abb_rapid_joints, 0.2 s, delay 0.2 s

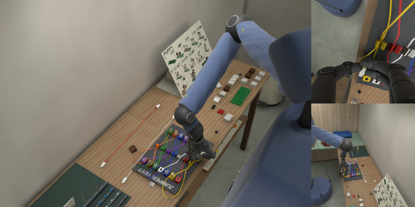R joints 85 35 -132 119 -70 -25 157, 507 -297 30, -1 -30 -95, 95 30 -11, 0, tips 0 -12 160, 15 3 155, -15 16 163. Torso joints 844. Base. Camera -81 654 1445, 49 -52 -69, -73 -68 -1
MoveAbsJ [85.4,34.7,-131.6,119.0,-70.5,-25.4,157.3], vmax, fine, tool0;
g_MoveTo 0.0;
Set_thumb [0.0,-12.3,159.9];
Set_index [15.2,2.6,155.5];
Set_middle [-15.2,16.0,162.6];
Set_torso [843.9];
Set_base [0.0,0.0,0.0];

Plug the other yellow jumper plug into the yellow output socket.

MoveAbsJ [86.8,40.8,-132.5,122.2,-61.9,-30.0,153.1], vmax, fine, tool0;
Set_thumb [0.0,8.0,145.2];
Set_index [15.2,-3.4,152.4];
Set_middle [-15.2,-8.0,149.6];
Set_base [-0.1,-0.2,0.0];
